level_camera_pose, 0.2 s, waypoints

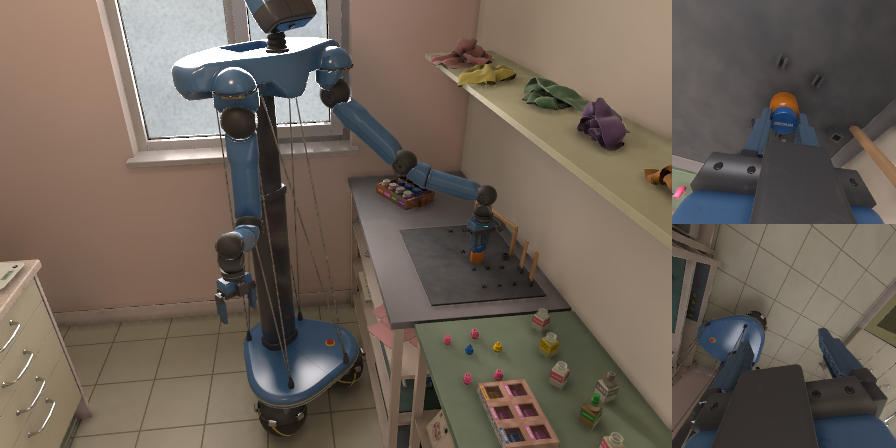R -312 955 1142, 0 100 -7, -70 -5 -71, 94. L 524 1021 1571, 0 100 0, 93 0 37, 35. Base. Camera 1947, -1 50 87, 100 2 0
R422739536500600493430495429094 L631755643500600500593500537035 B500500500

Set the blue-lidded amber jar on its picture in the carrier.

R422739536500600494430496429094 L631755643500600500592500539000
